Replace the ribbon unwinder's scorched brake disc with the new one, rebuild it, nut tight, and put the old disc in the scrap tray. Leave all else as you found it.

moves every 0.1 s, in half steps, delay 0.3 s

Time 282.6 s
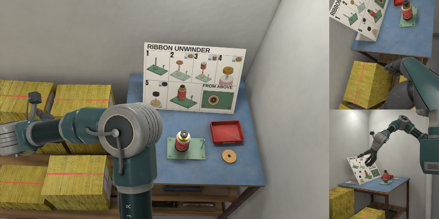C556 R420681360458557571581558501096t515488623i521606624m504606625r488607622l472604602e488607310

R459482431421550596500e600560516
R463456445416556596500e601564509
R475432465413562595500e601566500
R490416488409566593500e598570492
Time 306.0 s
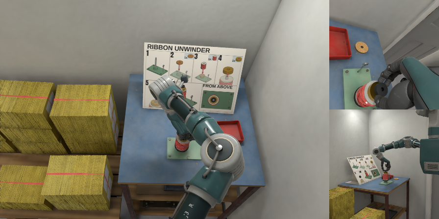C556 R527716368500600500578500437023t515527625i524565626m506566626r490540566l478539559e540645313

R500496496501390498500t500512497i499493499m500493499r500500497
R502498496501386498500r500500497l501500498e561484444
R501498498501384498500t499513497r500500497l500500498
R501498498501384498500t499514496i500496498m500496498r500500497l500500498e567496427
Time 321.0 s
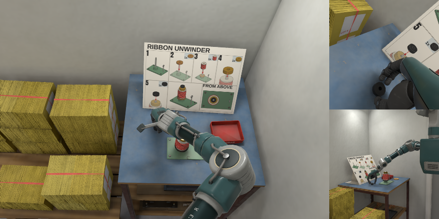C556 R501744391500600500473500596036t515522624i524574625m506572625r490542557l478541552e548653308

R529428465501562530500r500500502l500500502
R532436460503562529500i499500500r500500502
R535446458506564528500r500500502l501500502
R536450456510564528500l501500502e537500445
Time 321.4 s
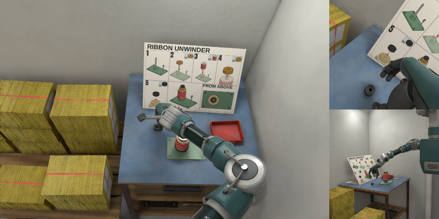C556 R504730388486599501501499600053t515513624i524581625m506581625r490541562l478539557e556651300

R536456451513562527500r500499501
R537462449517562524500r500499501
R539470446518562523500
R541476442521562520500
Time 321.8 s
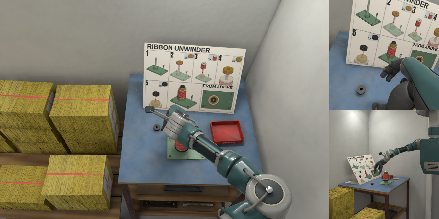C556 R510718381470594516545499589054t515512624i523581625m506581625r490541565l479539559e565651288

R544484437522564518500
R545494435524562515500
R542506441521552511500e509512473
R535516450517540506500
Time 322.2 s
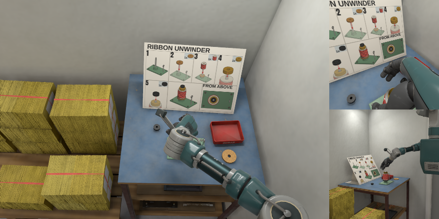C556 R519710371468585542579499561054t515512624i523581625m506581625r490540566l479539560e571654277

R520512470510522503500
R506508488502508501500
R499500497
hold
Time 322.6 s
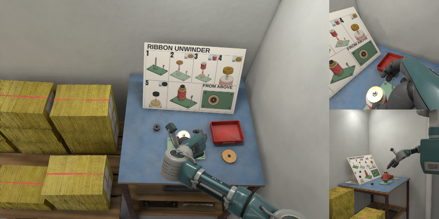C556 R528710360482575564596500528054t515512624i523581625m506581625r490540566l479539560e573657271

Rm500500501
Rt500497501i499504501m500496499
Rt500490501i497512501m499482489
Rt500482501i494519500m499469472
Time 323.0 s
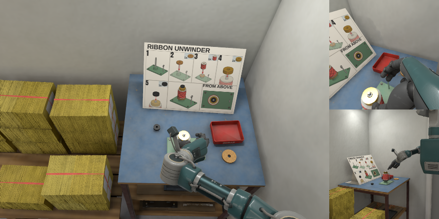C556 R530711359484574565597500524054t515512624i523581625m506581625r490540566l479539560e574657270

Rt501481499i494519498m500471459
Rt500487497i495511497m501483468
Rm501495484
Rt500497499m501498493
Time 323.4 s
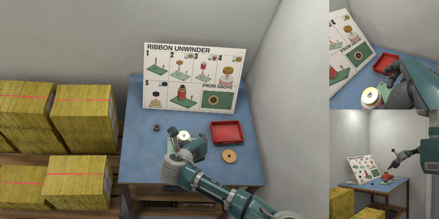C556 R530711359484574565597500524064t515497625i519599626m505554603r490540566l479539560e574657270

Rm500500494
hold
hold
hold
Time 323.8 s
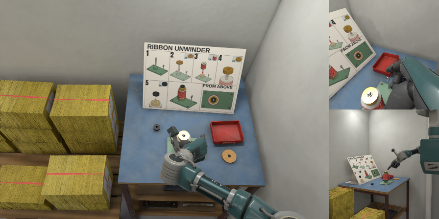C556 R529711359484574565597500524070t515488623i515603625m506543577r490540566l479539560e574657270

hold
R493514510t500505501i500499500
R488530523t500512502i500493501
R486540531t500517501i500489500
R487536529t500514500i500493499
R489528521t500509500i500496498
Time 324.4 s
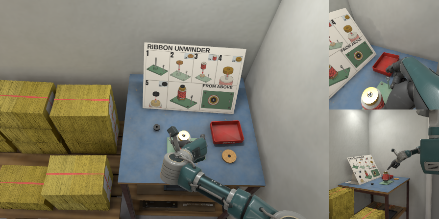C556 R529711359484574565597500524069t515489623i515602625m506544574r490540566l479539560e573657271

R493518514i500498499
R496508507t500502500i500499500
Rt500506500i500495501l500500499
Rt500501500i500497500l500501500
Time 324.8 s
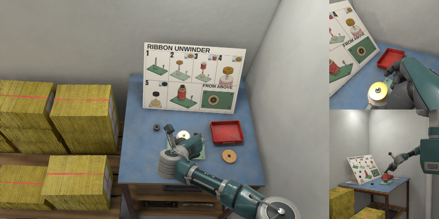C556 R527719365484574565597500524045t515507624i515590625m506544574r490540566l479539560e570659279

Rt500503500i500496500l500500499
Rt500501500i500500499l500500501
R498500499t500506500i500495500
Rt500510500i500490500
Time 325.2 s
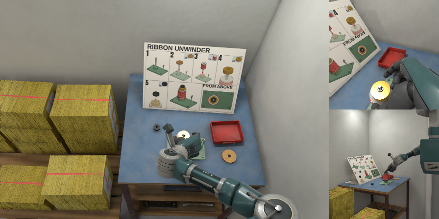C556 R527721367484574565597500524038t515511624i515585626m506544574r490540566l479539559e570660280

Rt500510500i500487500
R497500496500502500500t500510500i500488500
Rt500500499i500498500l500500499
Rt501506498i501494498m500500498r500500498l501500498
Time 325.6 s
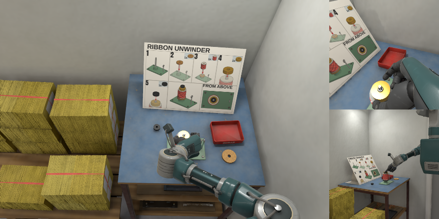C556 R527721367484574565597500524027t515519624i515577625m506544574r490540566l478539560e570660280

Rt501514496i502486496m500500497r500500497l501500497
Rt501517496i501484496m500500497r500500497
Rt501519496i501482496m500500497r500500497l501500497
R499496497i502482496m500500497r500500497
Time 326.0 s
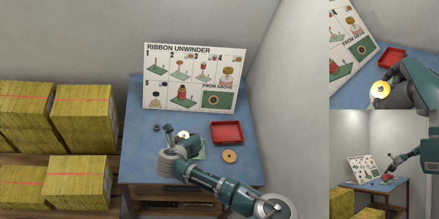C556 R527721367484574565597500523021t515521624i516572625m506544573r490540565l479539559e569660280

R499486497m500500497r500500497l501500498
R499472497m500500497r500500497l500500498
R499456497e504484488
R497450496t502519495m500500497r500501498l500500498e506478488
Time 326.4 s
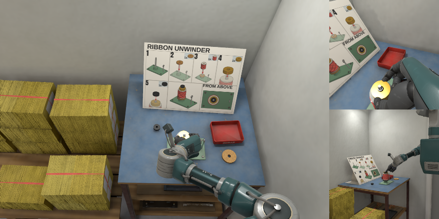C556 R527721367484574565597500523020t515522624i515571625m506544569r490540561l479539555e569660280

R497464496e501488494
hold
Rm500501498r500501499l500501499
R498498499
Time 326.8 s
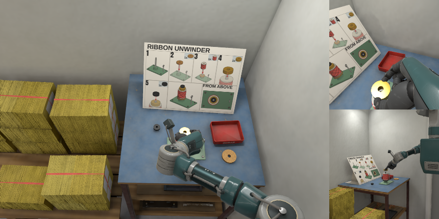C556 R527713366484574565597500523020t515522624i516571625m506544565r490540558l479539553e570657279

R497496496
R494488481r499501499l500501499
R490482463501498498500
R477498443
R470524433
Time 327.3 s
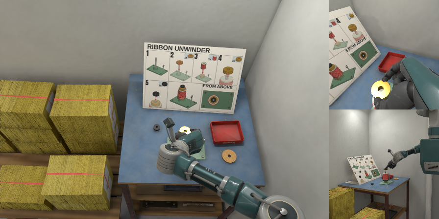C556 R527712366484574565597500523020t515522624i516571625m506545563r490541557l479540552e570656278

R461552432
R460570439
R459582445e489548521
R461588453e486568518
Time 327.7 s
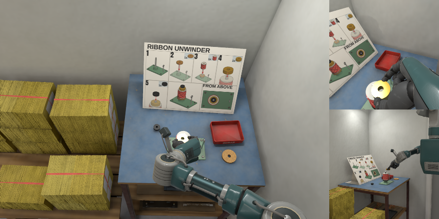C556 R523712356484574565597500524020t515522624i516571625m506545563r490542556l478541551e572658275

R467592467e482588509
R473592482e482592500
R482574495e484572496
R491552504e488544496
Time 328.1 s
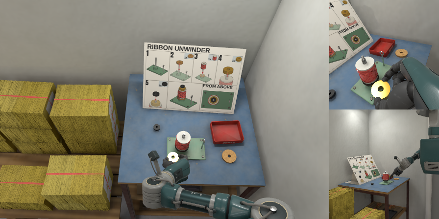C556 R515728345484574565597500524020t515522624i516571625m506545563r490542556l478541551e569668280

R495534506e493524496
R497524501e496516495
R498512499e500508496
hold
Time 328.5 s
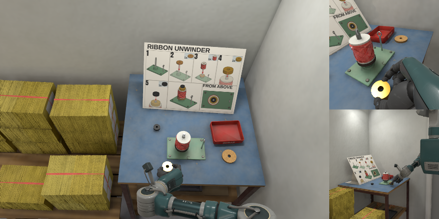C556 R512744344484574565597500524020t515522624i516571625m506545563r490542556l478541551e566683280

hold
hold
Rt501509498i501491498
Rt500501500i500500501e502506492
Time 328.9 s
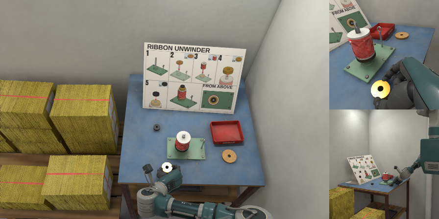C556 R512747344484574566597500524020t516523624i516571625m506545563r490542556l478541551e565685280

Rt500499500i500501500
Rt500499500i500501500e502510488
Rt499498500i500502500
R499500497t499497500i500502500e502510488
R500492491t499490500i500509500m500499504r500499504l500500502e506504485
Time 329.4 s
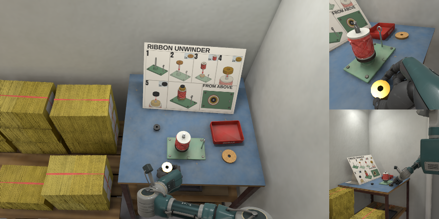C556 R512747344484574565597500524022t516521624i516572626m506545563r490542556l478541551e565686279

R502482483t498483500i499514500m500498507l500499503e508500480
R509462482m500498507r501497504l501498504e517492468
R522444489t500494500m500500506r500499505l501499505e524478463
R534424508t501500500m500501504e529456465
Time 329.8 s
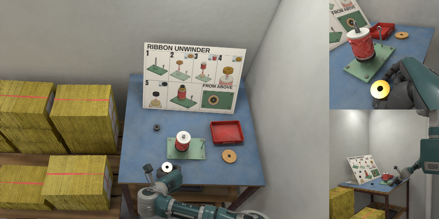C556 R512747344484574565597500524028t516517624i516576626m506544564r490542557l478541552e566688277

R543414531m500501503r500501503l500500503e527442474
R548412552r500500502
R547420562r500500502l500500501
R539442568
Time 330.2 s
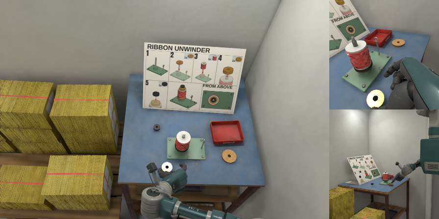C556 R516736342484574565597500524046t515505624i515588626m506543572r490540564l479539557e570683271

R528468568
R512500560
R499520546
R492528529
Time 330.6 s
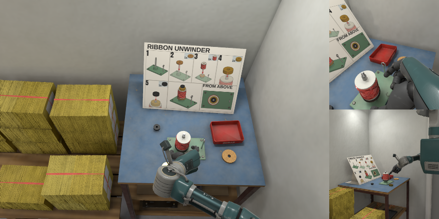C556 R526721355484574565597500524045t516505624i515588626m506544574r490540566l478539559e573675268

R493522519
R495512509
hold
hold
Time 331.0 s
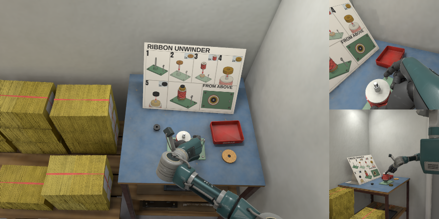C556 R527724366484574565597500524045t516505624i515588626m506544574r490540566l478539559e570677274

hold
R496500498500502500500t499507501i500496500
Rt499512501i500490500
Rt499512500i500489500
Rt500509500i500490500
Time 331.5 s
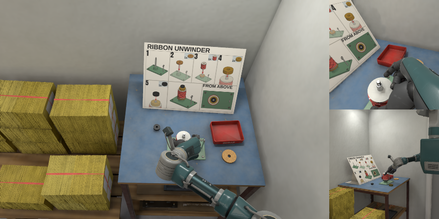C556 R527725367484574565597500524045t516505624i515588626m506544574r490540566l478539559e569678275

Rt500500499i500498499
R499498497t501506499i501493499m500500498r500500498l501500498
Rt501513498i501487498m500500497r500500497
R499496497t501514498i501487498m500500497r500500497l501500497
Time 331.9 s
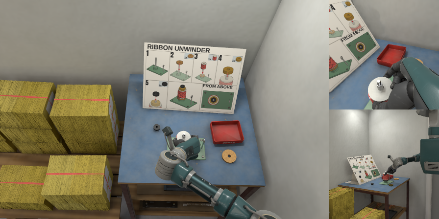C556 R527725367484574565597500523029t515516625i515577626m506544574r490540566l478539559e569679275

R497486496t501519497i502483497m500500497r500500497
R497470496i502483497m500500497r500500497l500500498
R497448496m500500497r500500497l500500498e508474497
R499430497m500500497r500500497l500501498
